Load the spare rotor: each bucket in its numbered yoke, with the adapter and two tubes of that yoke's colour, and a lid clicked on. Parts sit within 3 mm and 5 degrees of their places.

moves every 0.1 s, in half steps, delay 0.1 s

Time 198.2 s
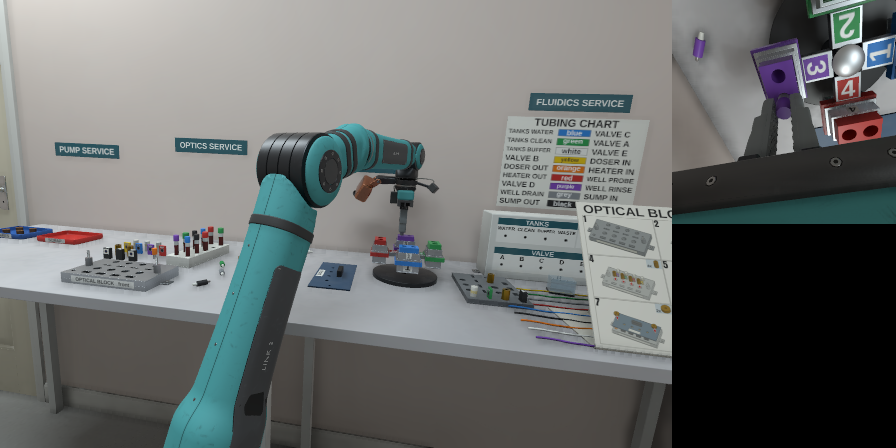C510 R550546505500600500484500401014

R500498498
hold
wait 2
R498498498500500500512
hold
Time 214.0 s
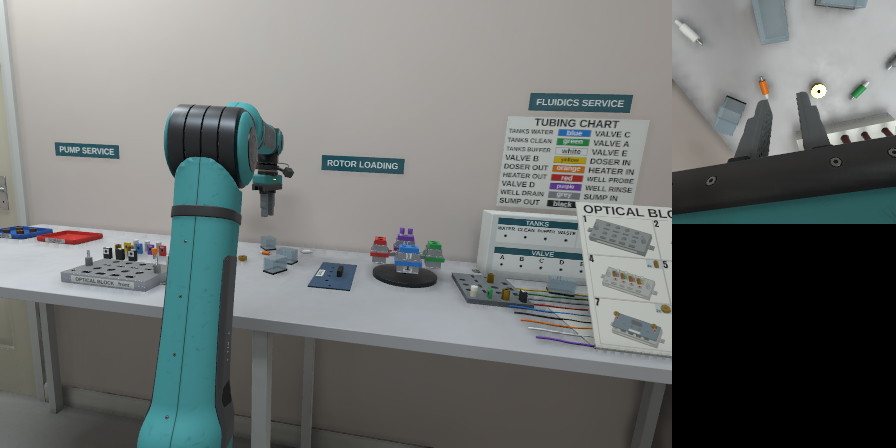C510 R438540513501600500468500405026

R320508512500506502500
R324512512500506500500
R330514513
R354526511500504502500
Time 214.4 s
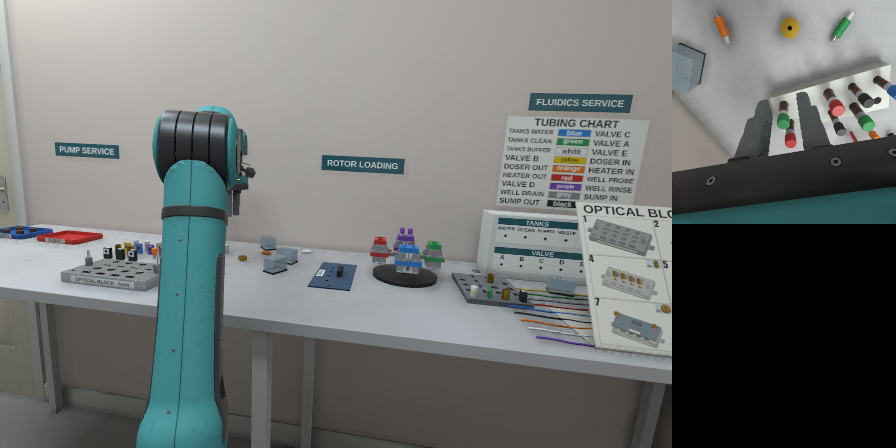C510 R413542515500600500465500406026

R390536509
R434536504500502502500
R470524501
hold
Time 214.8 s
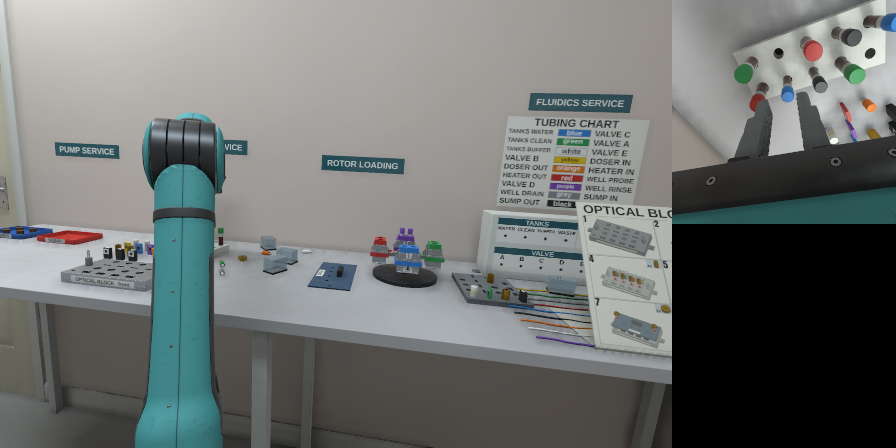C510 R389547517501600500463500407026

hold
hold
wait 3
R504496499
hold
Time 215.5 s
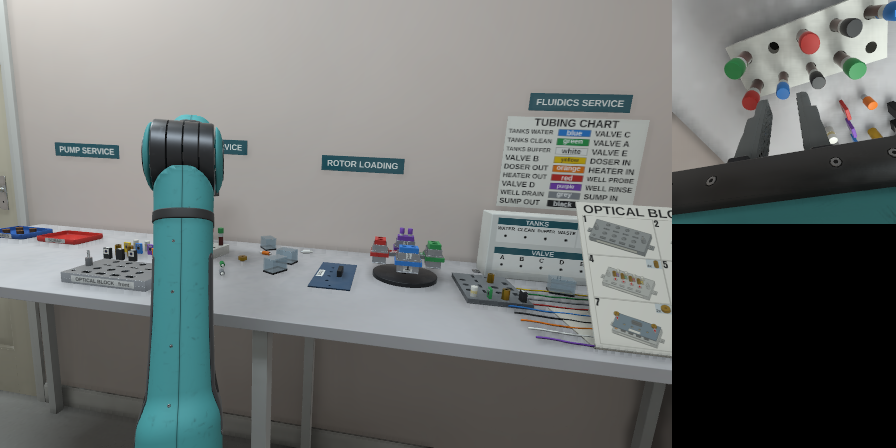C510 R387549517500600500462500407026

hold
hold
hold
R502526498
R504550497
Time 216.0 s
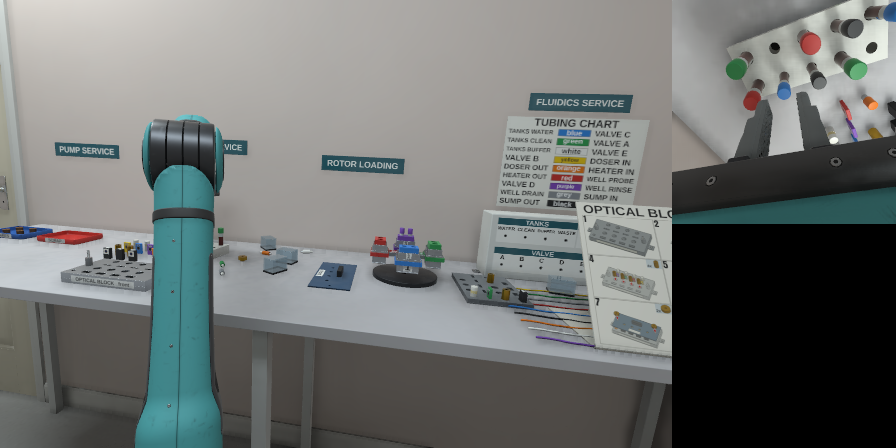C510 R388549517500600500462500407026

R504558497
R504546497
hold
R502510498
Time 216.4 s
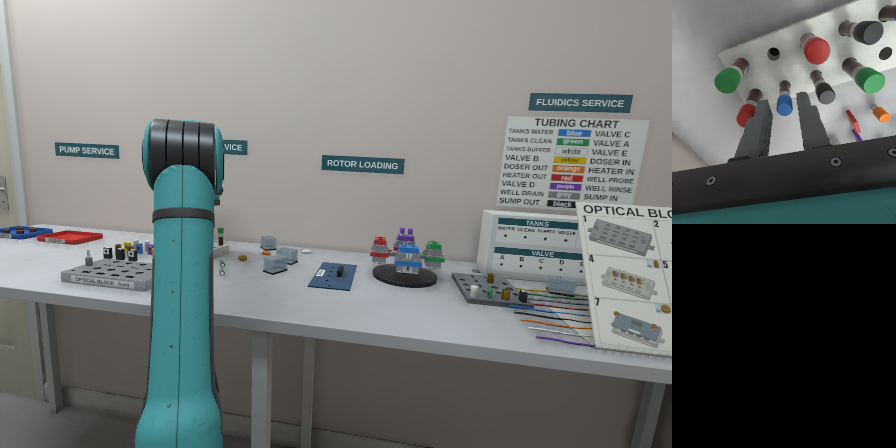C510 R388557517500600500462500407026

hold
hold
hold
R502496498500500500485
hold
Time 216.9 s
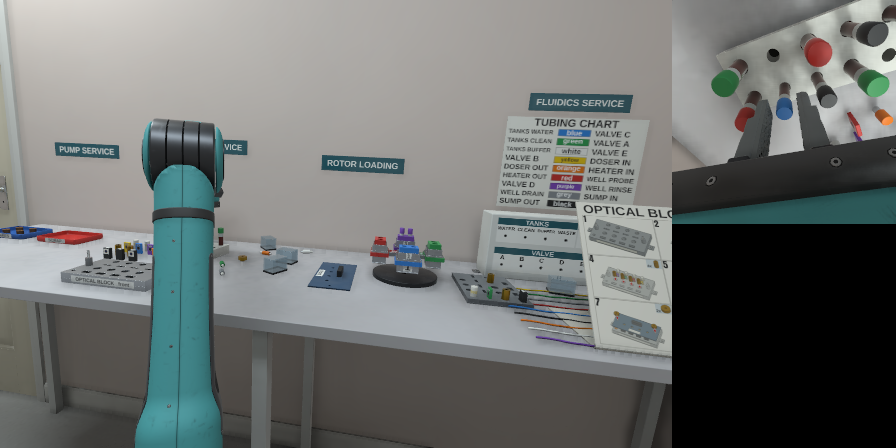C510 R388558517500600500462500407026

hold
hold
R502494498
R502472500
R502444500
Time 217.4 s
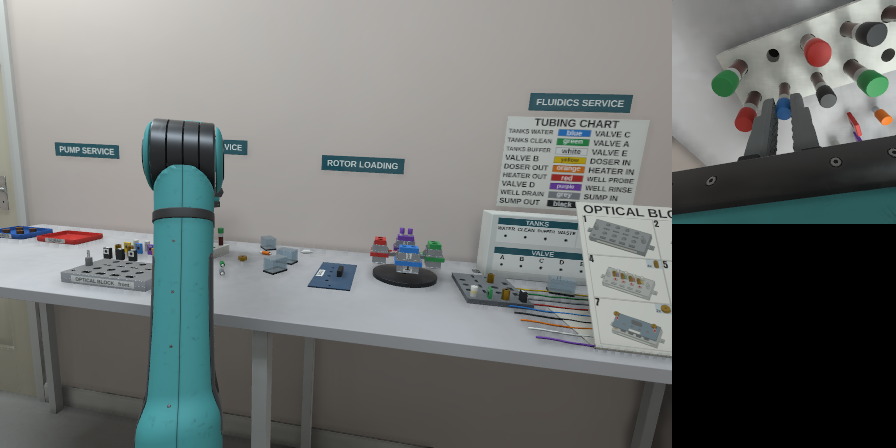C510 R388558517500600500462500407014

R502406500
R504380497
R517376491
R538388486
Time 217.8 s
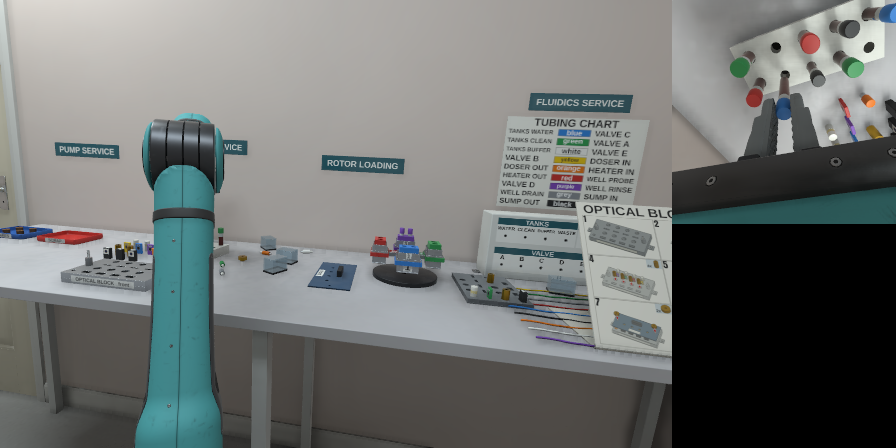C510 R388546517500600500462500407014

R579416473500498500500
R615442461500496500500
R644464451500494500500
R658478447500494500500
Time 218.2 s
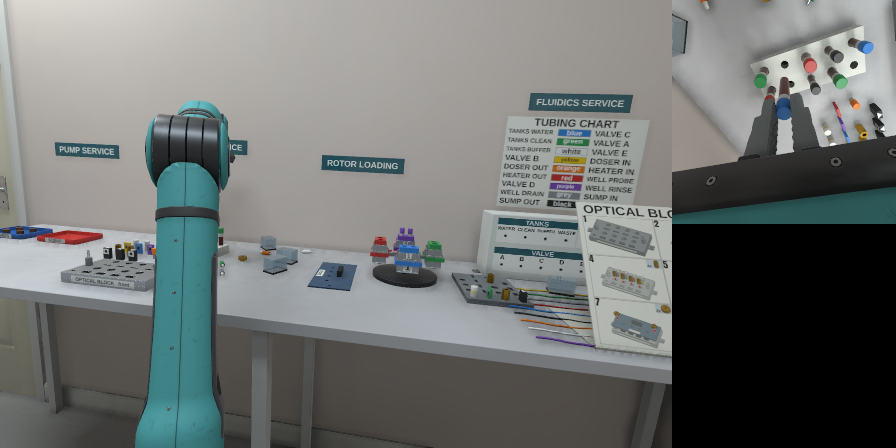C510 R401530513500600500464500407014

R662486446500494500500
R662488446500494500500
R662488446500492498500
R662486446500492498500
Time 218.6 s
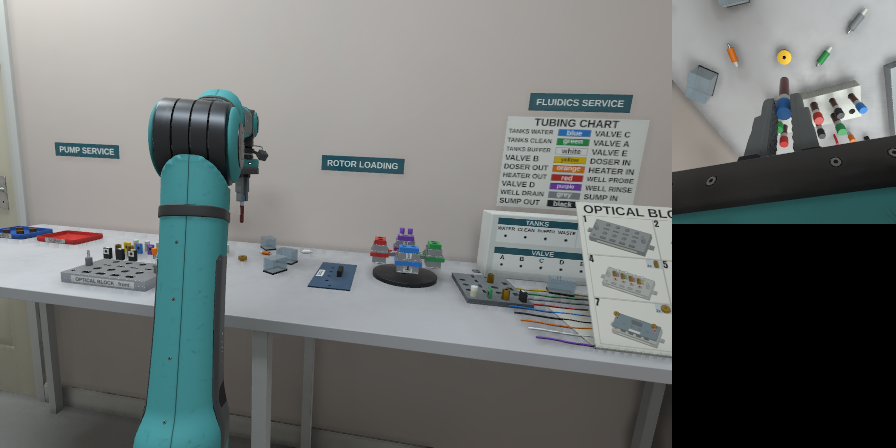C510 R427528505499600500467500406014

R664486446500492498500
R664488446500492498500
R664488446500492498500
R662488446500492498500
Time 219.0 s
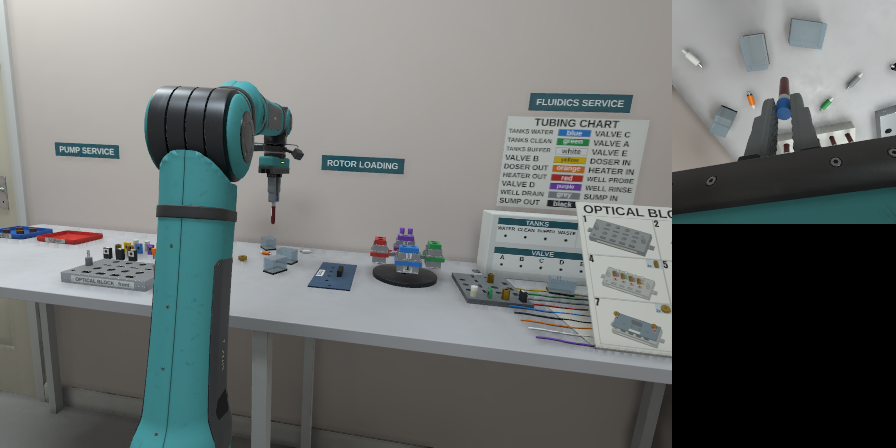C510 R453526497499600500472500404014

R662488446500492498500
R664488446500492498500
R664486446500492498500
R664486446500492498500
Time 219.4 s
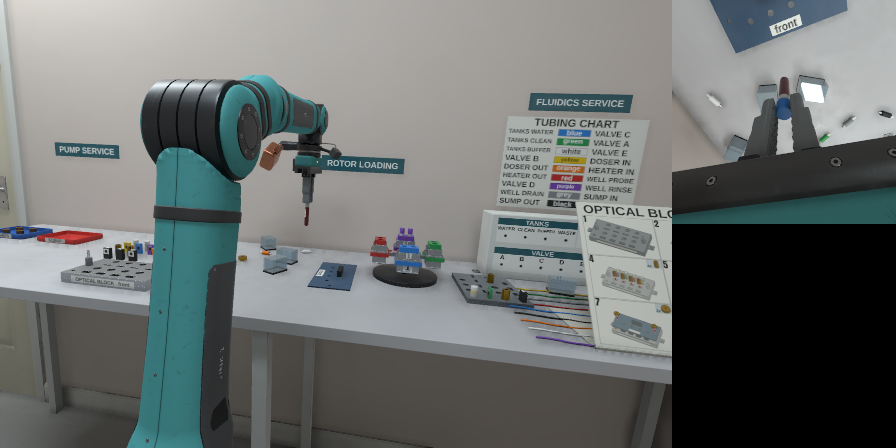C510 R479525488499600500476500403014

R662488446500492498500
R662488446500492498500
R661488444500492498500
R662486446500494498500
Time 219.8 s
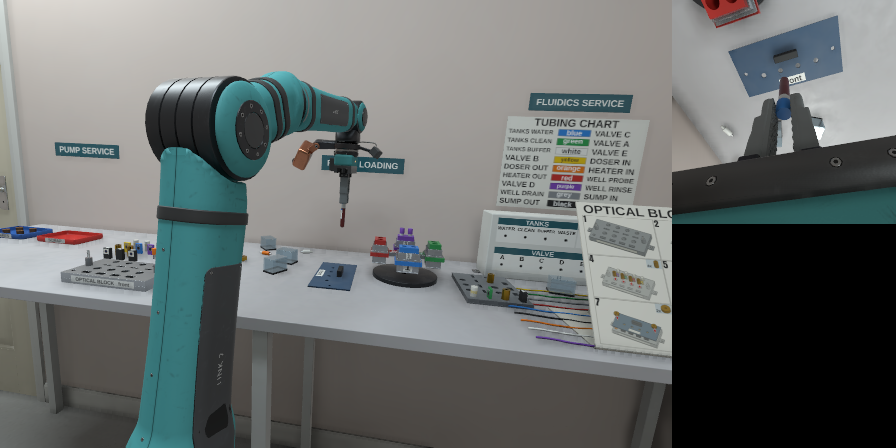C510 R505523480499600500481500402014

R664488446500494498500
R660492448500494498500
R644504453
R621518459
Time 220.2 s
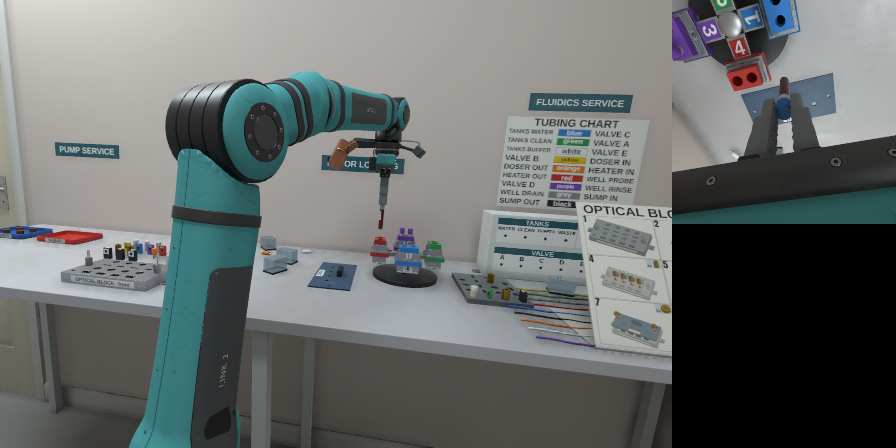C510 R532522471499600501484501401014

R580536471500498498500
R544548483
R517540493
hold
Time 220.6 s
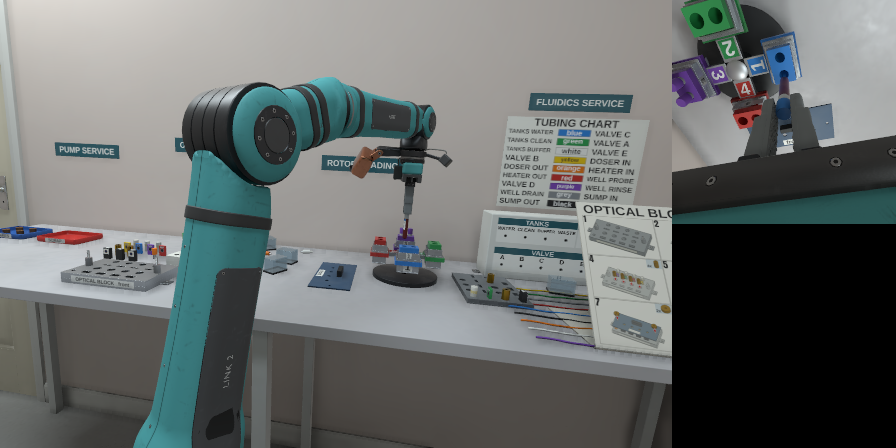C510 R545528467499600500485500401014

hold
hold
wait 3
R495496497
R493496497
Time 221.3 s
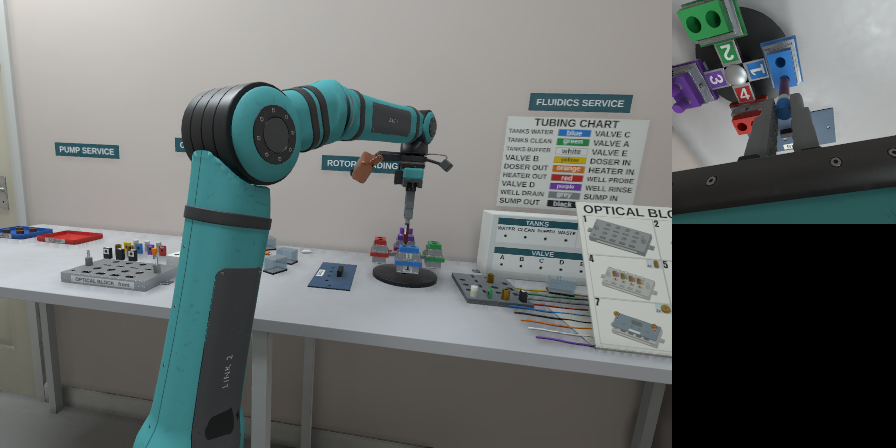C510 R545530467500600500485500401014

hold
hold
hold
R498502498
R498506498
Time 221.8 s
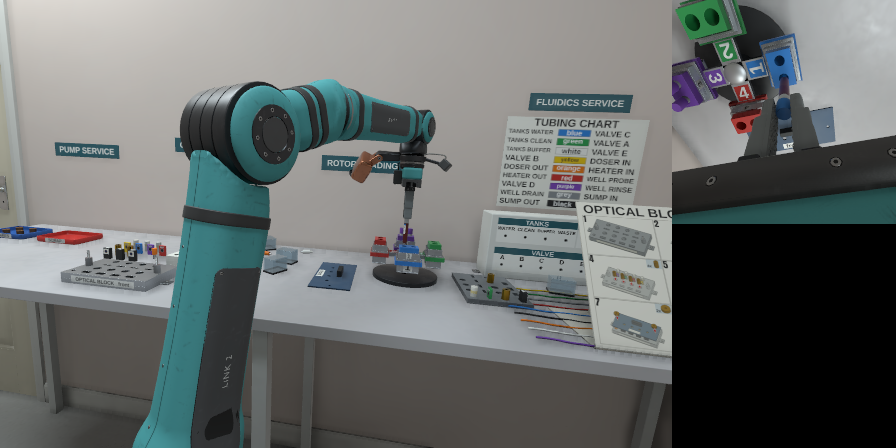C510 R545529467500600500485500401014

R498516498
R498524498
R498538498
R498552498
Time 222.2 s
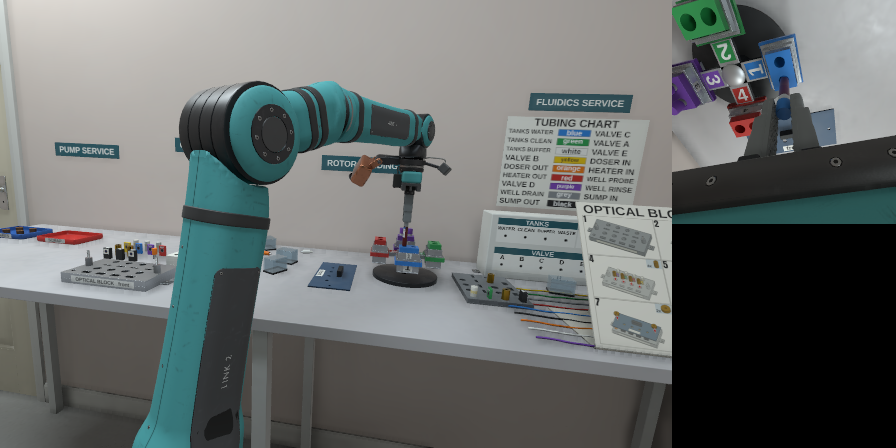C510 R545532467500600500485500401014

R498562498
R500564498
R500554498
R500542498
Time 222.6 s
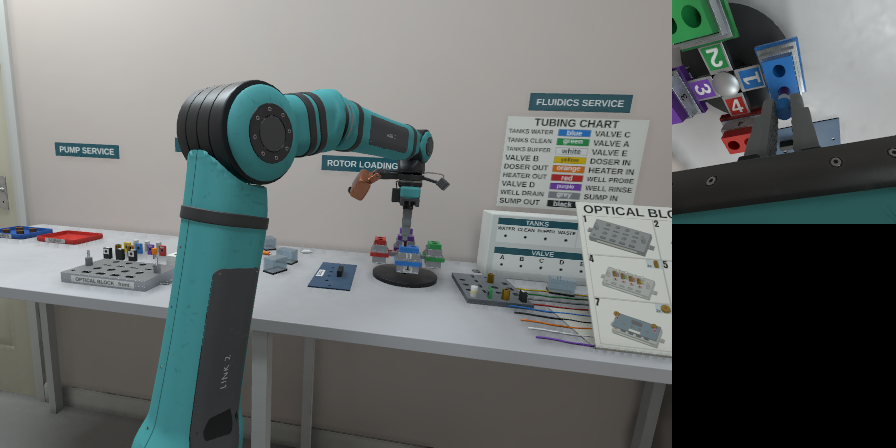C510 R545543467500600500485500401014

R498522498
R497510496
hold
hold
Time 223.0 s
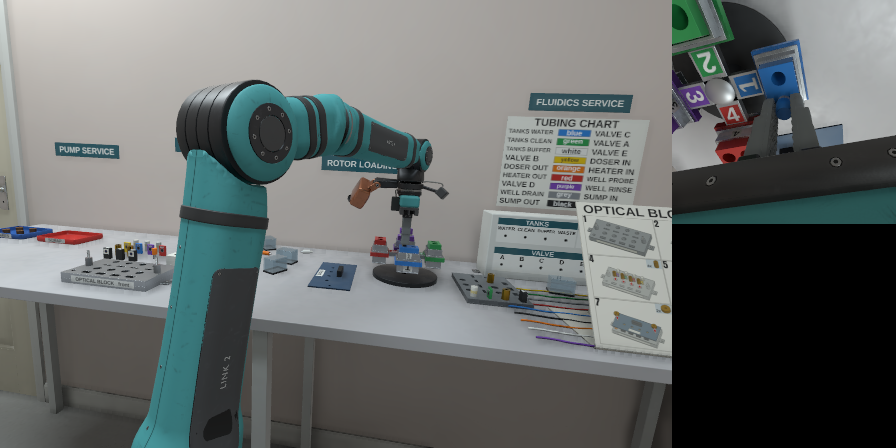C510 R545547467500600500485500401014

hold
R498498498500500500512
hold
hold
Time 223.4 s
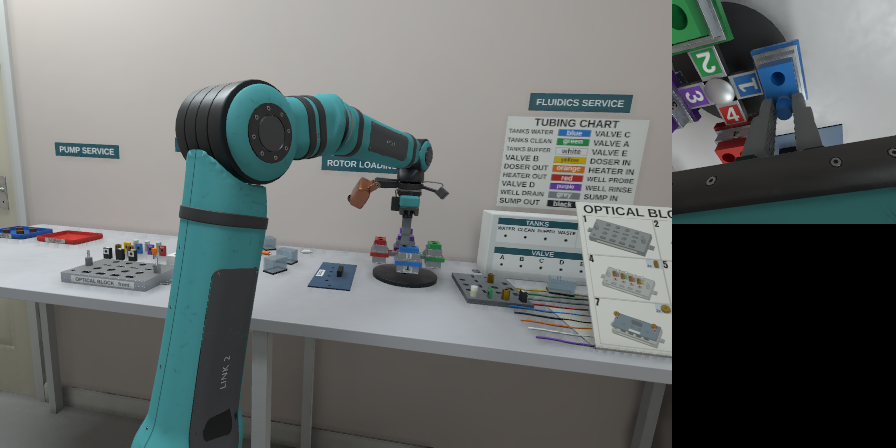C510 R545547467500600501485501401018

hold
R500492498
R500472498
R496448499
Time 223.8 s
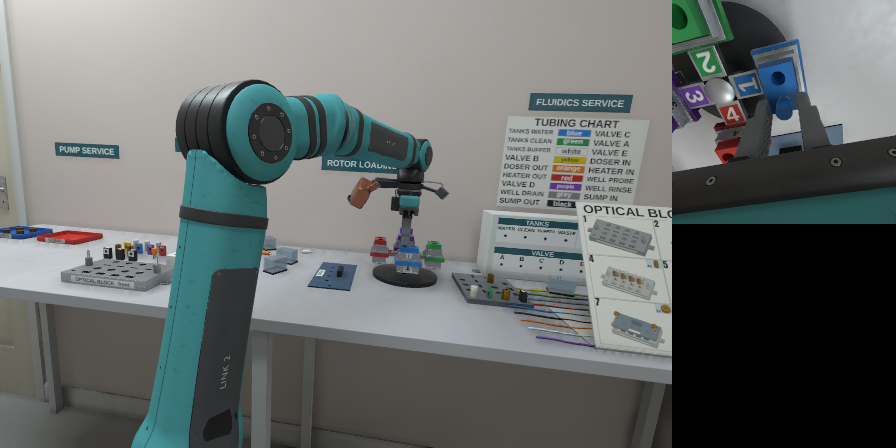C510 R545547467500600501485500401026

R476432500
R450430504500502500500
R408446508500504500500
R373468514500504500500
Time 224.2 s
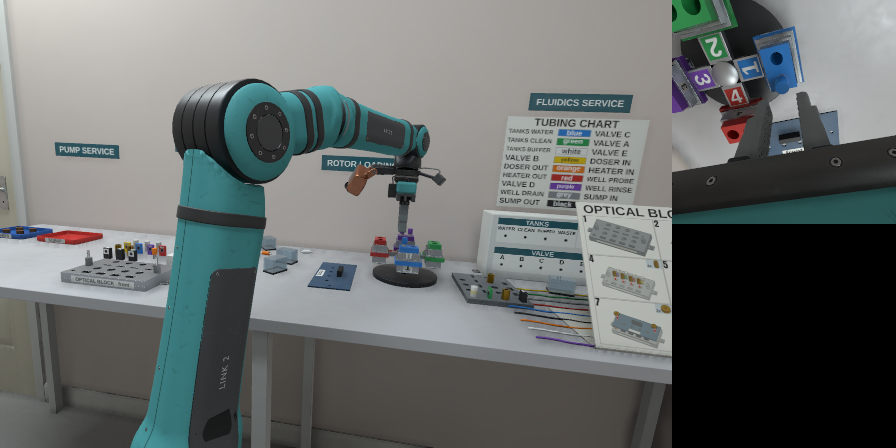C510 R542538467500600501485500401026

R346488514500506500500
R336500516500506500500
R333506516500506500500
R331508519500506502500
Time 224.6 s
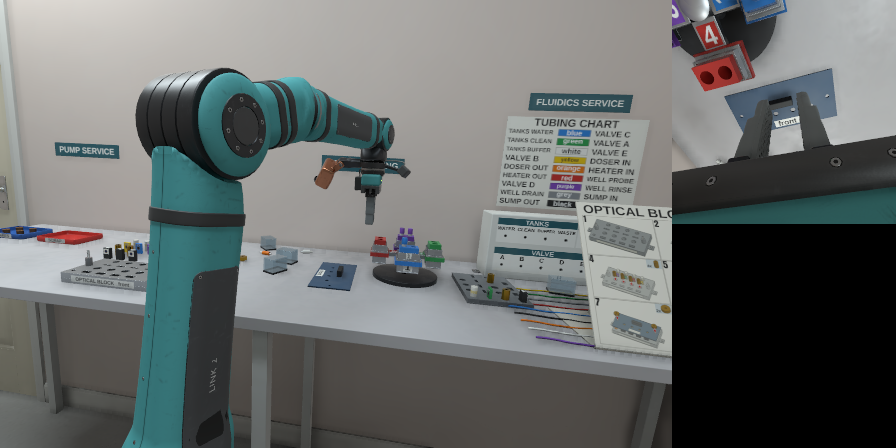C510 R520535470500600500482500402026

R331508519500508502500
R331508519500508502500
R329508517500508502500
R329508517502508502500
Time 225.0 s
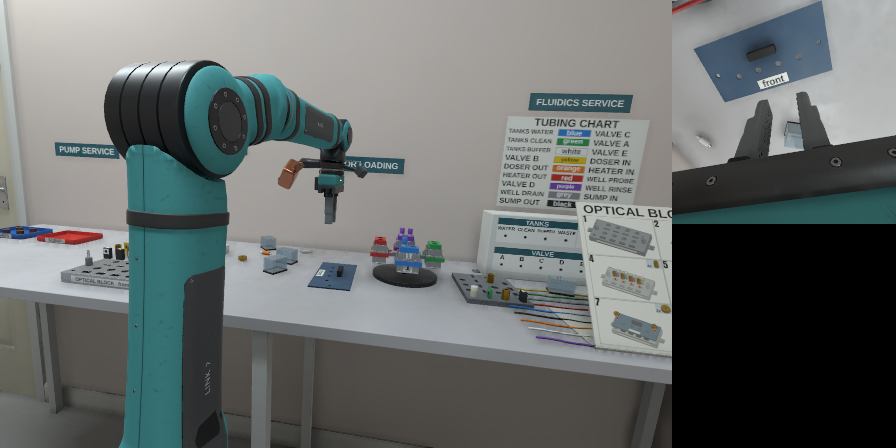C510 R490537474501600500477500403026

R329508517502508502500
R331510519500508502500
R331510519500508502500
R331510519500510502500
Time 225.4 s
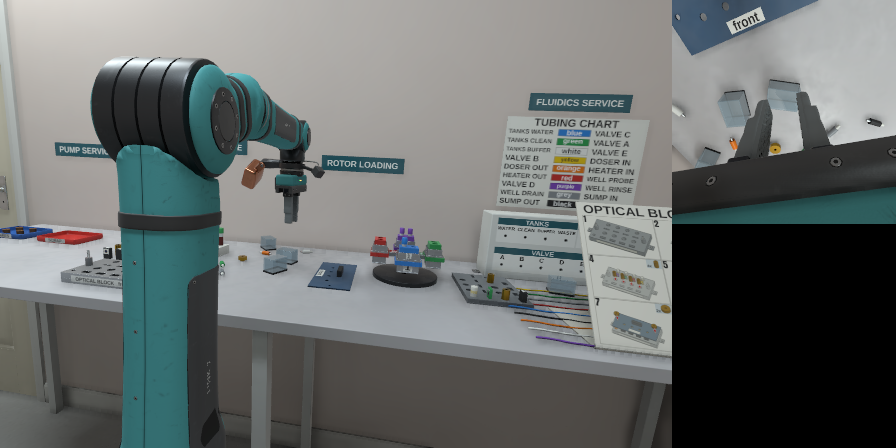C510 R463538477501600500473500404026

R331508519500510502500
R329508519500508502500
R329510519500508502500
R329510519500508502500
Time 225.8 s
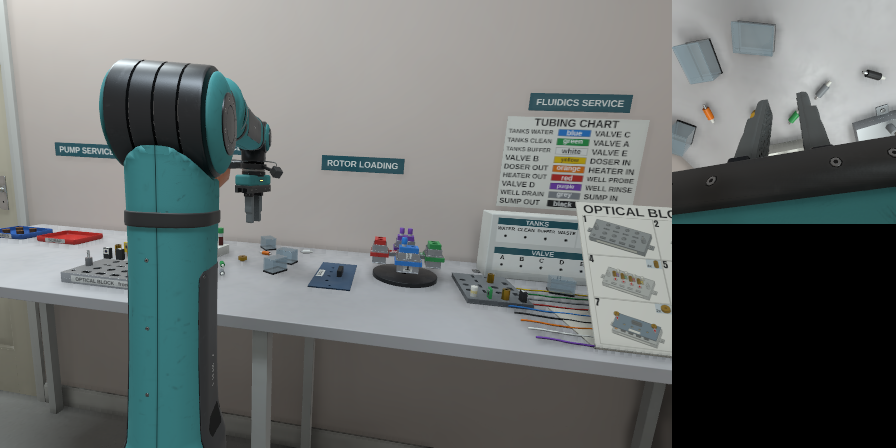C510 R435540480501600500468500405026

R331508519
R333510518500506502500
R339516517500506502500
R351522516
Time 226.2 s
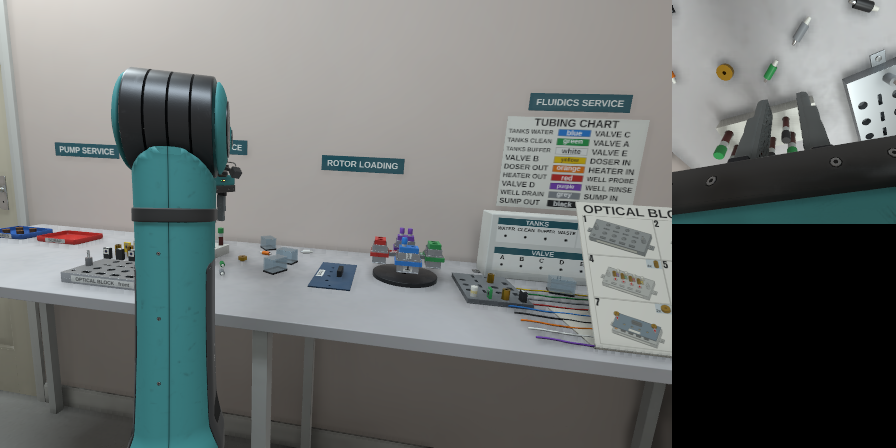C510 R408542483501600500464500407026

R384532512500504502500
R420538509
R458530505
hold
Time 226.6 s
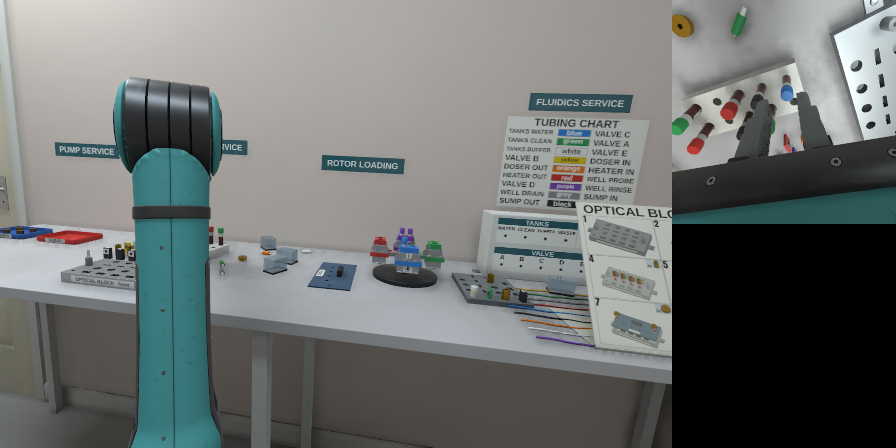C510 R390547485501600500462500407026

hold
hold
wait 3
R504498499
hold
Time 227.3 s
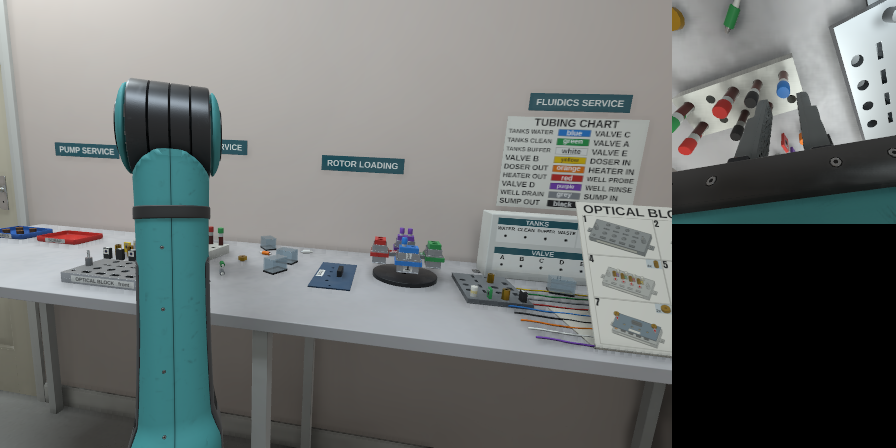C510 R388549486500600500462500407026

hold
hold
R502498498
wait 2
R504526497
R503550495
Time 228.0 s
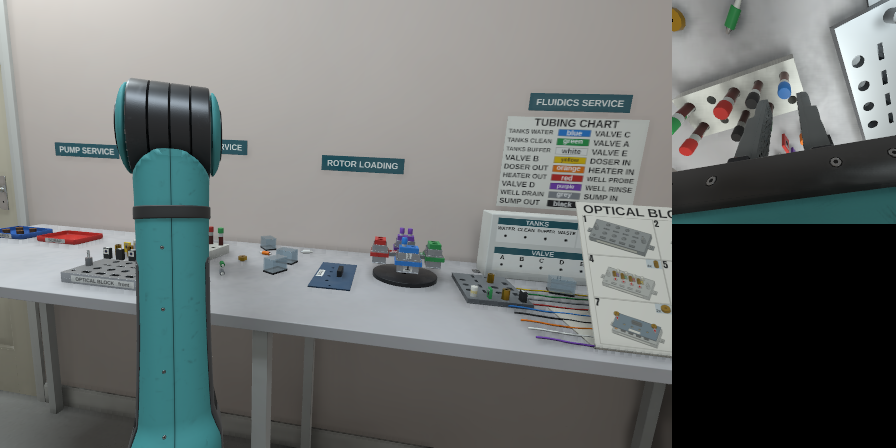C510 R389549486500600500462500407026

R503558495
R501544496
R502524498
hold
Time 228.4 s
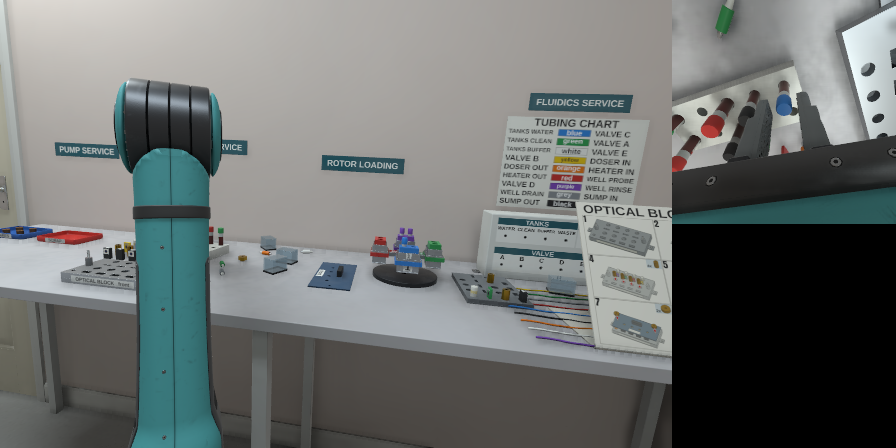C510 R389557485500600500462500407026

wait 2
R502498498
hold
R502498498500500500485
hold
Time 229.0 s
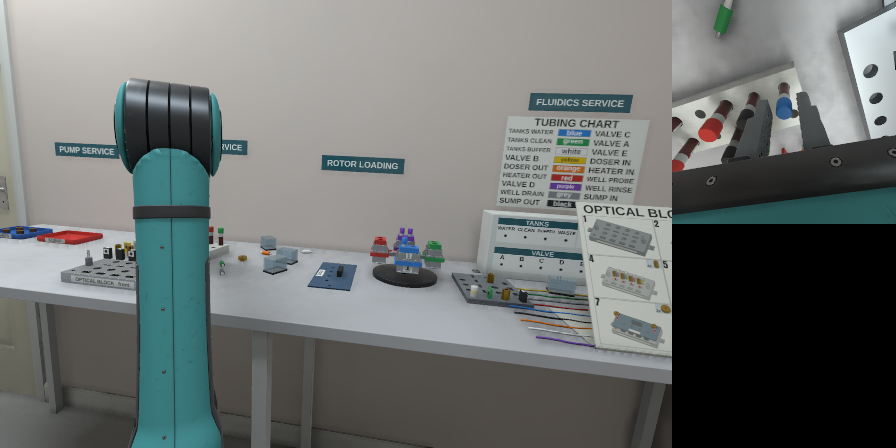C510 R389558485500600500462500407026

hold
hold
R502484498
R502460498
R502426498
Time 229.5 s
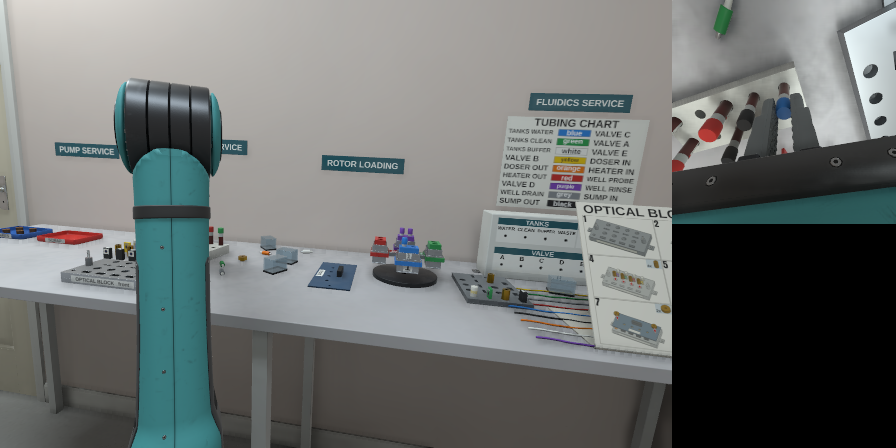C510 R389558485500600500462500407014

R502390498
R510376498
R526378496
R557402491500498500500
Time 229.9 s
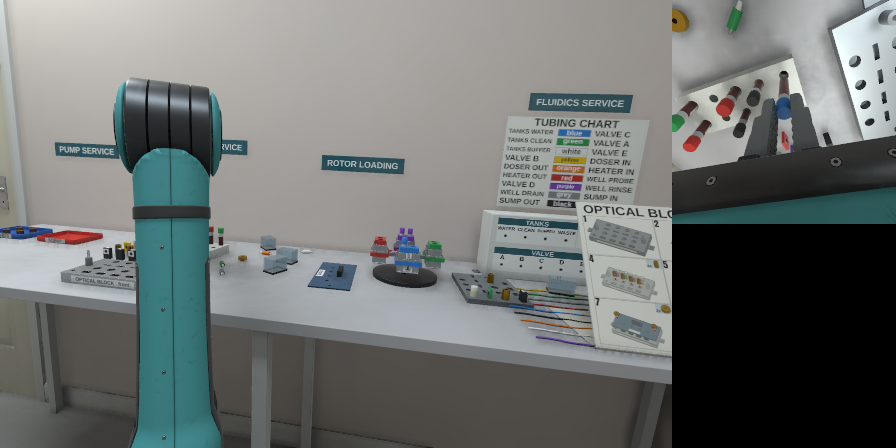C510 R389544485500600500462500407014

R597430487500496500500
R633454483
R657472479500494500500
R667482478500494500500
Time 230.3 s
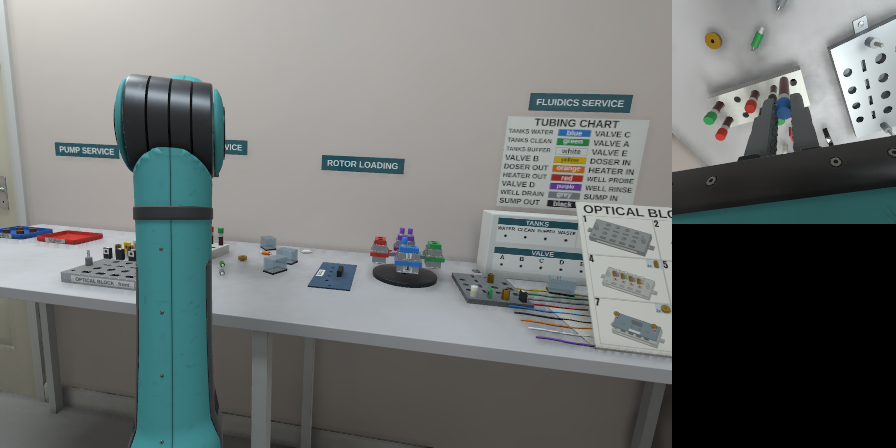C510 R402531484500600500464500407014

R669488477500494498500
R669488477500494498500
R669488477500492498500
R671488477500492498500
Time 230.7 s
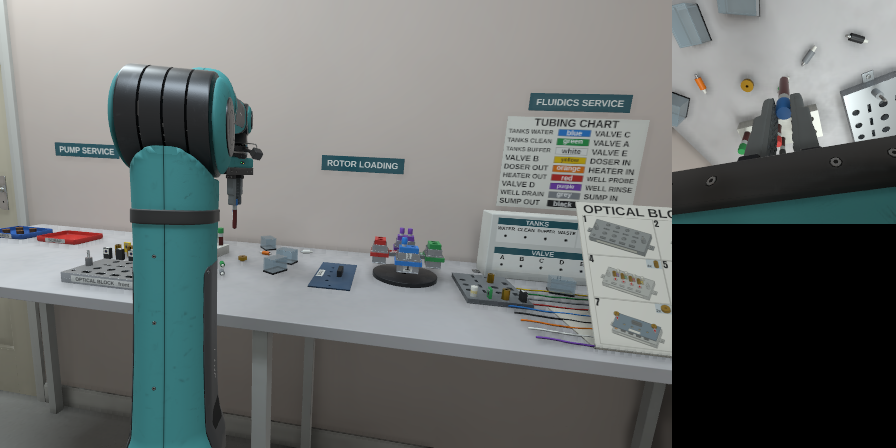C510 R428528481499600500467500406014

R671488477500492498500
R671488477500492498500
R669488477500492498500
R669488477500490498500
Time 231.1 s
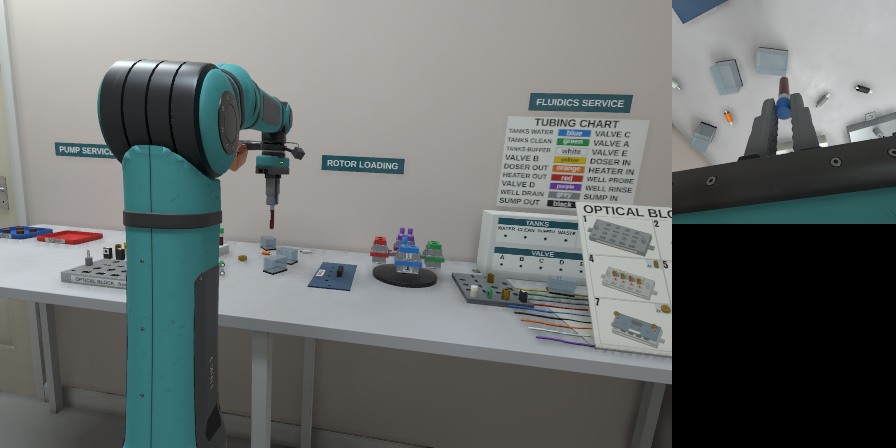C510 R456526478499600500471500404014

R669488477500490498500
R671488477500492498500
R671488477500492498500
R669488477500492498500
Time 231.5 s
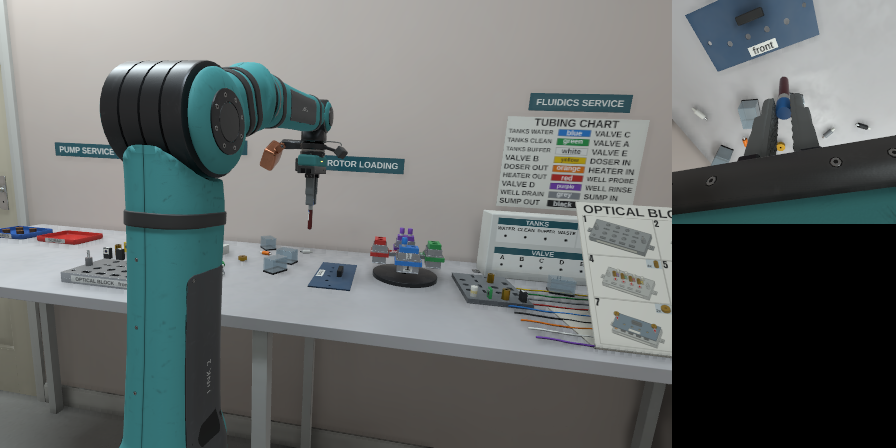C510 R483525474499600500476500403014

R669488477500492498500
R669488477500492498500
R669488479500494498500
R669490477500494498500
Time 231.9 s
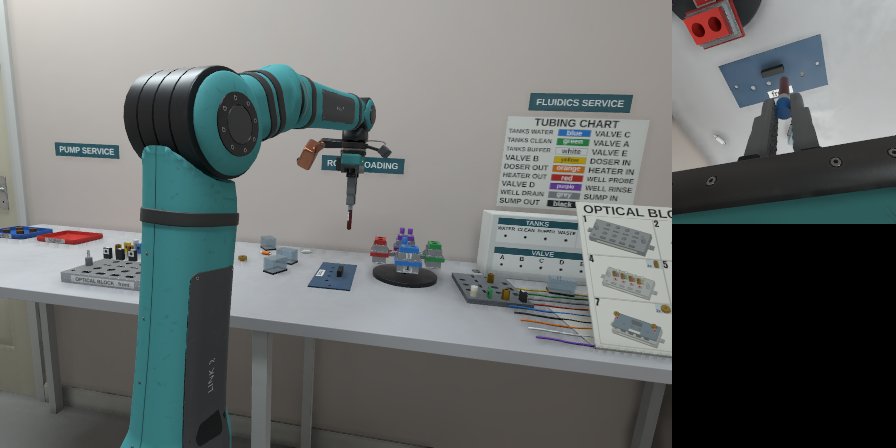C510 R510523471499600500481500402014

R669490477500494498500
R659498479
R639512482500496498500
R603530486
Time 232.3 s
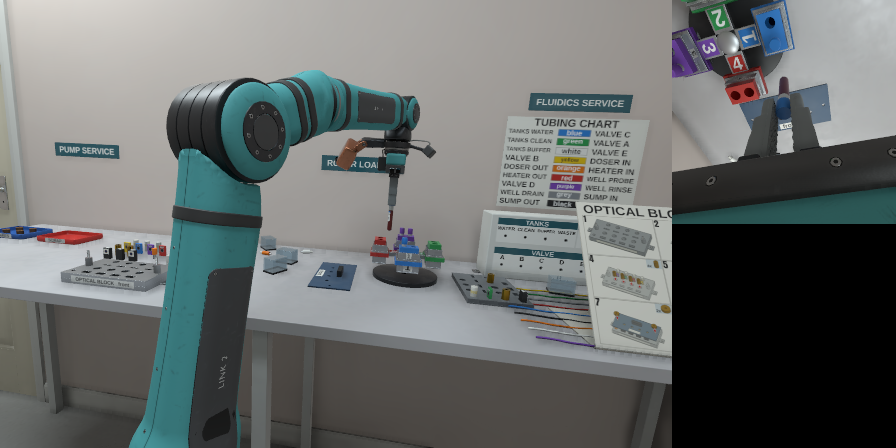C510 R537521468499600500484500401014

R563546490
R529544493
R510530496
hold
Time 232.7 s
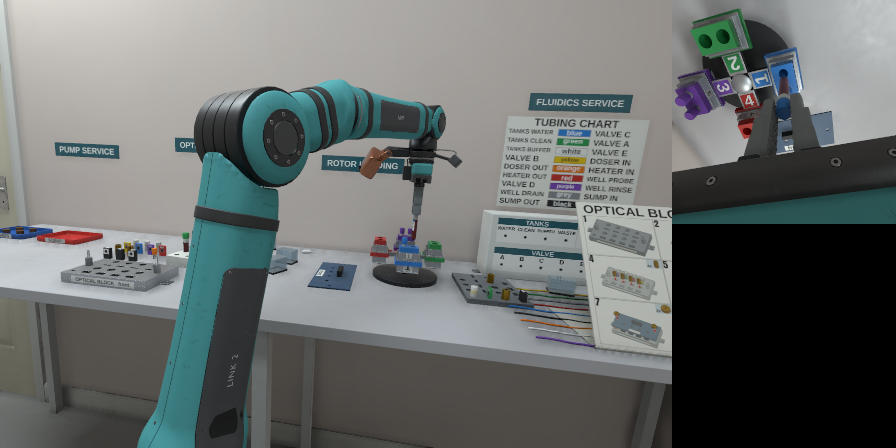C510 R551528466499600500485500401014

hold
hold
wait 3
R496496499
hold
